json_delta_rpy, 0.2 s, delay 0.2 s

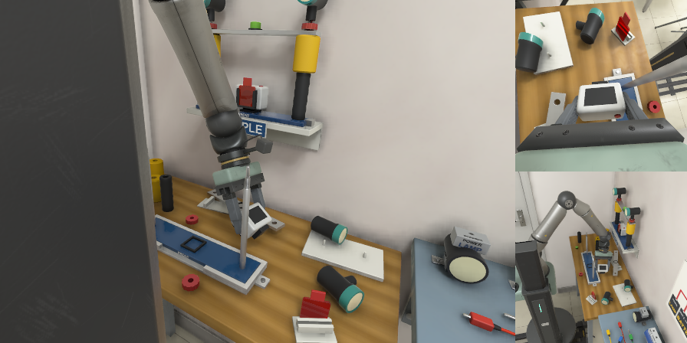R 0 -429 80, -45 17 -88, 12 98 13, 72. Base. Camera -215 -5 394, 41 -83 -38, -88 -47 7

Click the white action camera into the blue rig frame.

{"arm": {"position": {"x": 25.4, "y": 14.1, "z": 0.9}, "rotation": {"roll": 4.7, "pitch": -6.7, "yaw": -0.6}, "grip": 0.56}}
